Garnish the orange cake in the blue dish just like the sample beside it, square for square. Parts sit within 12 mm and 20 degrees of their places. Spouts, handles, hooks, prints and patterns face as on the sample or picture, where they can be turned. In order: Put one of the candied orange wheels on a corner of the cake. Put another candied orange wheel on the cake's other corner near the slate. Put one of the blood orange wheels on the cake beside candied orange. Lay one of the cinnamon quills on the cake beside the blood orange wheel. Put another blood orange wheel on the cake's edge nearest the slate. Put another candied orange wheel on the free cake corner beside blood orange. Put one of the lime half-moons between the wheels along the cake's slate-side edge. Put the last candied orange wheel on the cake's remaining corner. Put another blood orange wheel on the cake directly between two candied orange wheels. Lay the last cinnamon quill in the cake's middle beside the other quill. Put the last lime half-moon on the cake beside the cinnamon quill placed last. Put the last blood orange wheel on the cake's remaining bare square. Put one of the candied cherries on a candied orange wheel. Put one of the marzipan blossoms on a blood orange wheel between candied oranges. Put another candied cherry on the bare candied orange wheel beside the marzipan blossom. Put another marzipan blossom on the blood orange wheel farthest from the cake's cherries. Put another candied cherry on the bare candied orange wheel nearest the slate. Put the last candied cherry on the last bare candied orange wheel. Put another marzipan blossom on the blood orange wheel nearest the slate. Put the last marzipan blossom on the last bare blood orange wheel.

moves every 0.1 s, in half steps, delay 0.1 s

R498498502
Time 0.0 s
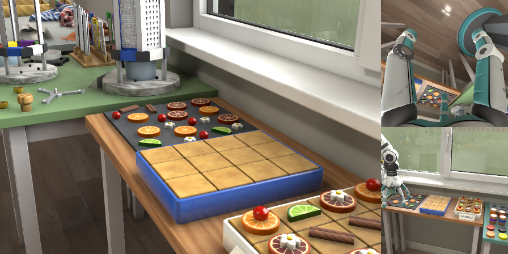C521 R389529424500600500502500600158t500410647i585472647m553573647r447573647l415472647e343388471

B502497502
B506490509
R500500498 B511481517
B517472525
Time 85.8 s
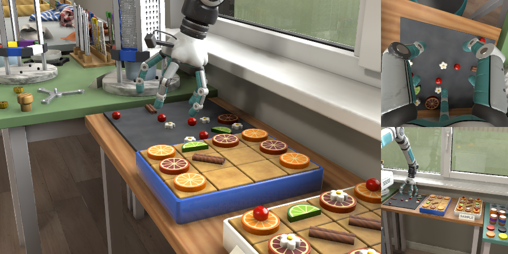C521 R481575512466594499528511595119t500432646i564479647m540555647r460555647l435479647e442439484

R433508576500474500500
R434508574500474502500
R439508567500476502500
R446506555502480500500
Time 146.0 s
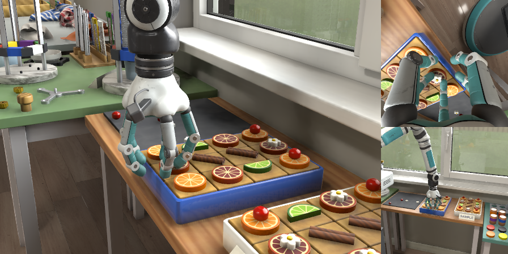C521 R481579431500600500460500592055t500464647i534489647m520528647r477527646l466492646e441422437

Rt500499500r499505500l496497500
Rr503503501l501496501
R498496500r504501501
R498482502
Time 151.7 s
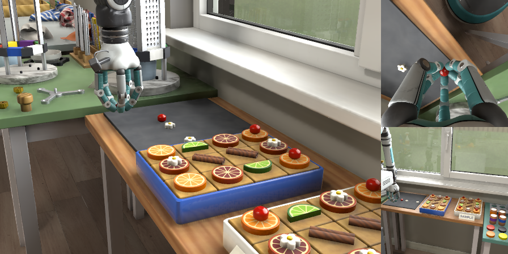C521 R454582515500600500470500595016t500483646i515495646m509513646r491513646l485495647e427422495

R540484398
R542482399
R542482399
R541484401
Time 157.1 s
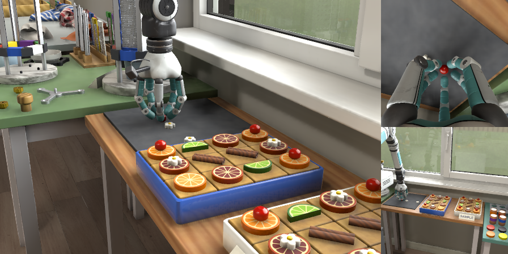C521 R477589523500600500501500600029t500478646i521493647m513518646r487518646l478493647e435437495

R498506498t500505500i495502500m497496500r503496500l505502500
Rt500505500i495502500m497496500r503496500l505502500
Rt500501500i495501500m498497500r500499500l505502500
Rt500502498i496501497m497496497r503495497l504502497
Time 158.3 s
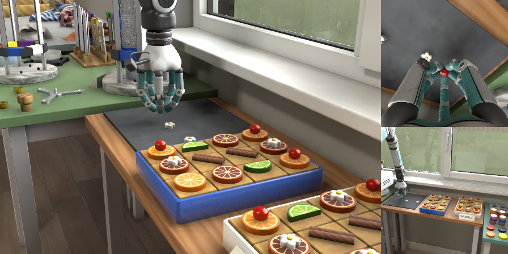C521 R477584523500600500501500600016t500483646i516495646m509513646r491513646l484494647e434433495

hold
R502488484
R505478464
R510476437
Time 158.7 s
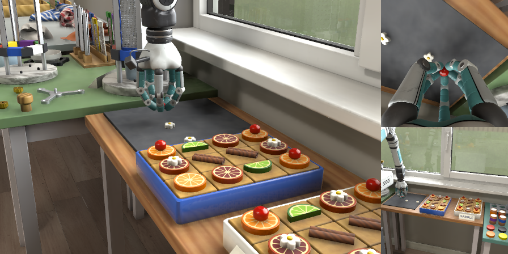C521 R478582521500600500501500600016t500483646i516495646m509513646r491513646l484494647e434432494

R513478415
R515480401
R516482393
R516484391
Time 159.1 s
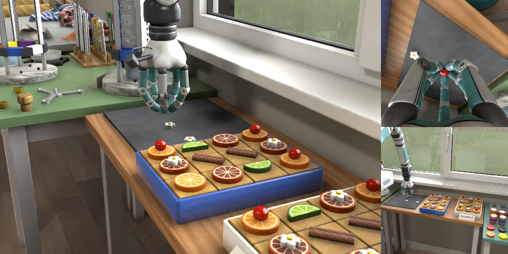C521 R481578502500600501501499600016t500483646i516495646m509513646r491513646l484494647e436426483

R518484393
R516486393
R516486393m498497499r502495498l505502497
R518486393
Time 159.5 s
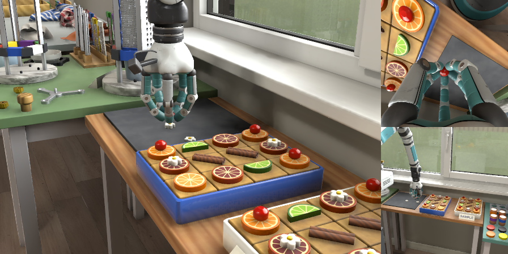C521 R485575478500600501501499600016t500483646i516495646m509513646r491513646l484494647e439421469

R518486393498498500500i496501498m497496498r503495497
R516486395
R516488395l505502497
R518490395
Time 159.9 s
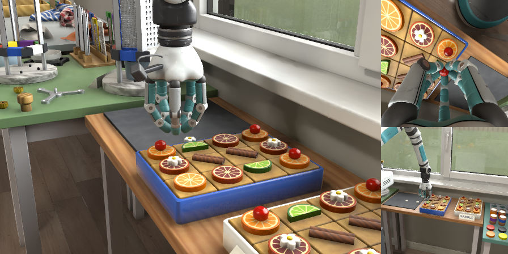C521 R489572455500600500500500600016t500483646i516495646m509513646r491513646l484495646e441419454

R515492399
R514496407
R513502417
R509508429
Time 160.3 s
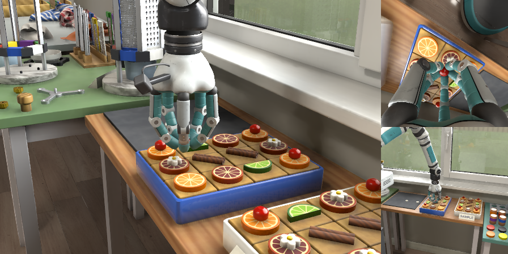C521 R493571433500600500500500600016t500483646i516495646m509512646r491513646l484495646e441420441

R508516443
R505522460
R503526478
R501522490
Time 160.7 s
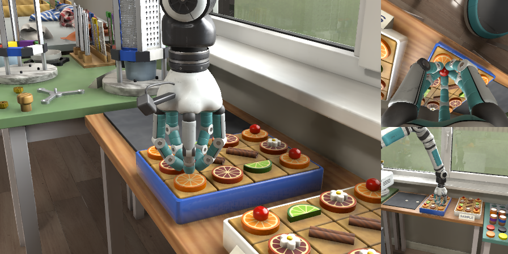C521 R494575422500600500500500600016t500483646i516495646m509512646r491513646l484495646e442425433

R498516498i497502498m498497498r502497498l504501498
R498508502t500501499i499501499m499499499r501499499l501500499
Rt500499500i501500500m500501500r500501500l499500500
hold
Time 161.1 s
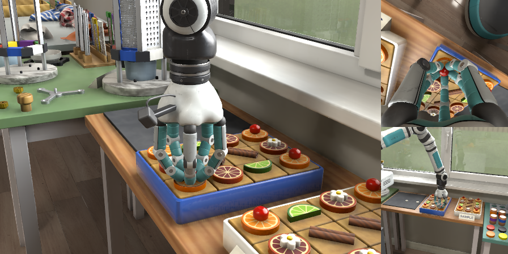C521 R495579421500600500500500600017t500483646i516495646m509513646r491513646l484494646e443428432

Rt500499500m501501500r499501500l499500500
Rt500499500i501499500m501501500
Rt500497500i503499500m502503500r498502500l497499500
Rt500496500i504499500m502503500r498503500l496499500
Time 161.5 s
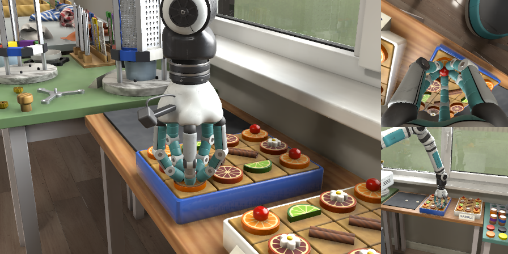C521 R495579421500600500500500600020t500481646i517494646m510514646r490514646l482494646e443428432

Ri504499500m503504500r497504500
hold
hold
hold
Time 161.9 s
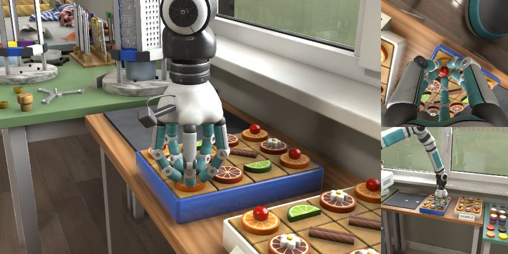C521 R495579421500600500500500600029t500478646i521493646m513518646r487518646l479493646e443428432

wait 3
Ri501500500
hold
hold
R497480504
R497462510
R493456537500502500500
R489464571500504500500
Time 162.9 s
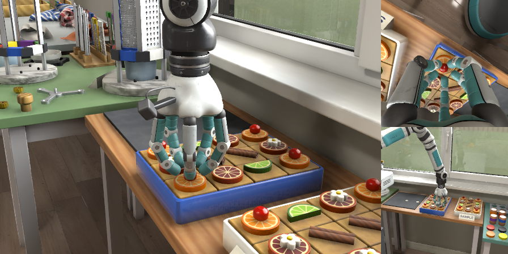C521 R495575422500600500500500600029t500478646i522493646m513518646r487519646l479493646e442425433

R486478593500504500500
R485494601500506500500
R484504603502506500500
R484508605502504500500
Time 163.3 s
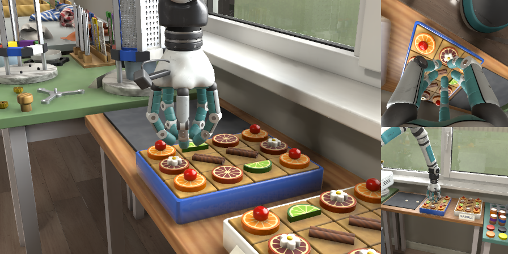C521 R492570441500600499504501600029t500478646i522493646m513518646r487519646l479493646e441420445

R484510603500506500500
R482514603500506500500
R484514603502506500500
R484512603502506500500
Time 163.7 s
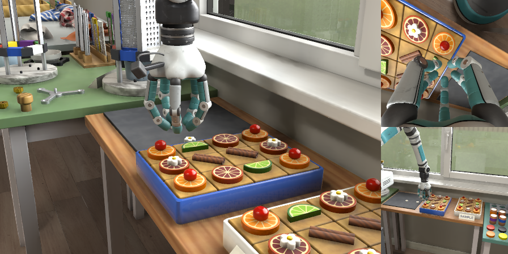C521 R489573464500600499508501600029t500478646i522493646m513518646r487519646l479493646e441420459

R484512603
R484514603502504498500
R487516601502506498500
R485518599500506500500
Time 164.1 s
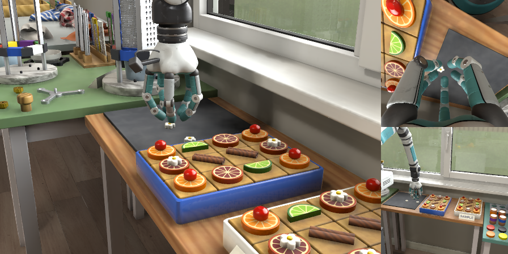C521 R486576487500600500512500599029t500478646i522493646m513518646r487519646l479493646e439424473

R486518593500506500500
R488520579502504500500
R491518553502502500500
R494516529
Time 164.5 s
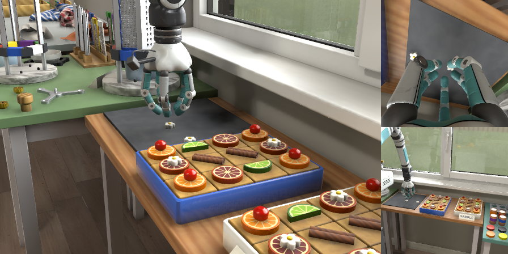C521 R483581508500600500516500599029t500478646i522493646m513518646r487519646l479493646e437429486

R498508512
hold
hold
hold
hold
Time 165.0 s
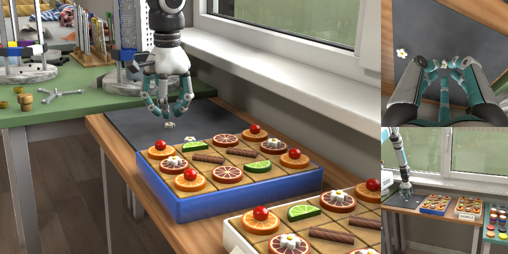C521 R482583512500600500516500599029t500478646i522493646m513518646r487519646l479493646e437432488

hold
R501498496
hold
R501498496
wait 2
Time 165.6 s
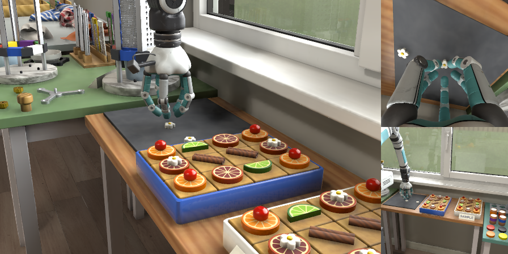C521 R482583512500600500517500599029t500478646i522493646m513518646r487519646l479493646e437432488

R498510498
R498522500
R500526500
R498526498t500501500i499500500m499499500r500499500l501500500
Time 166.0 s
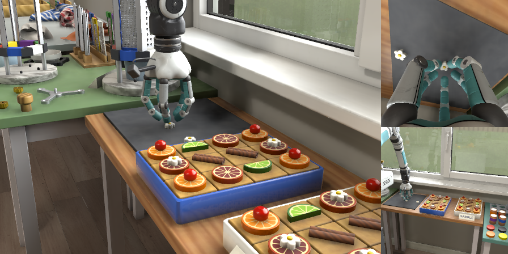C521 R482587512500600500516500599029t500478646i522493646m513518646r487519646l479493646e438434488

R498520498t500504500i496501500m497496500r502496500l504501500
R498512498
Rt500504500i496501500m497496500r503496500l504502500
Rt500504500i495501500m497496500r503496500l505502500
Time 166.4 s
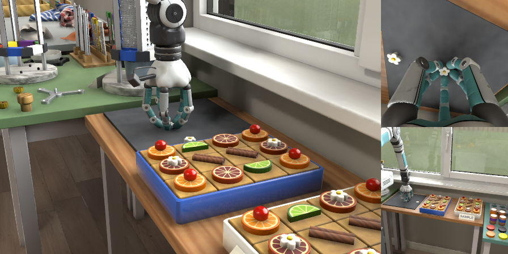C521 R482591512500600500516500599023t500481646i519494646m511515647r488516646l481494647e439438489

Rt500502500m499498500r503496500
Rt500501500i499500499m499498499r501499499l502501499
R498498498t500504498i495502497m496494496r504495496l506502496
R498494498i494502496m495494496
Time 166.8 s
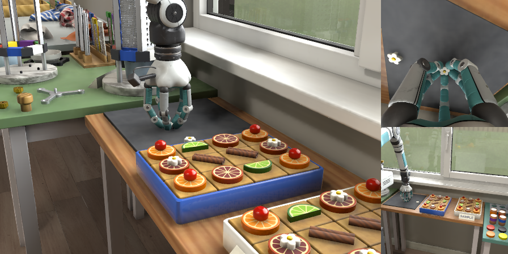C521 R482590512500600500516500599020t500482647i517494647m511514647r489515647l483495647e439438489

R500484498m495495497
R500476498t500504498i495502497
R498470498
R498470498m496496497
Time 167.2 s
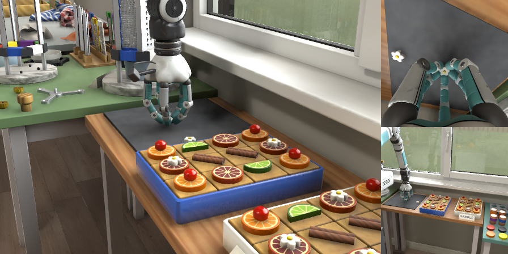C521 R482587512500600500516500599019t500482646i517494646m510514647r490514646l484495646e438436489

R500480498r503495498
R500492498
hold
hold
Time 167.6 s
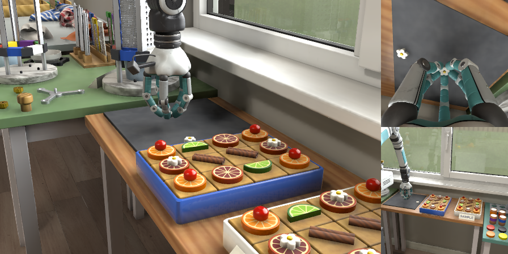C521 R482584512500600500516500599019t500483646i517494646m510514646r490514647l483495646e437433488

R508494483500504500500
R519490464500506500500
R532484444500508500500
R544480427500510500500
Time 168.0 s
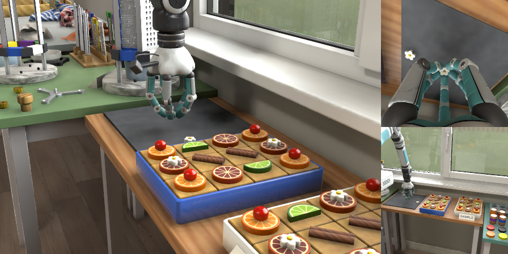C521 R485583507500600500520500598019t500483646i517494646m510514646r490514647l483495646e438432486

R551476416500512500500
R552476412500514500500
R550478412500514500500
R550478416500514498500
